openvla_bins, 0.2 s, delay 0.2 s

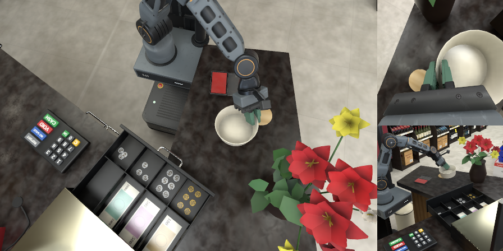R 216 -22 679, 26 84 48, -91 38 -17, 11. Camera 781, -4 -31 -95

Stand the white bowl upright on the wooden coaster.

146 120 143 130 119 120 0
